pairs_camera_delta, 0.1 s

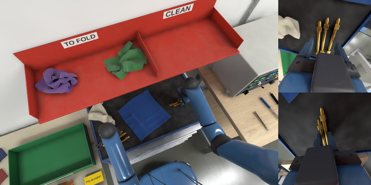R 267 57 1054, 2 44 90, -40 -82 41, 22. L -135 268 941, 3 44 90, 58 73 -37, 72. Base. Camera 991, -2 -44 -90

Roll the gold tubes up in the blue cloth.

R: position x=+0 y=+0 z=+0 grip=-22 | L: position x=+1 y=+4 z=+4 rotation rx=+0.0 ry=-0.3 rz=-0.1
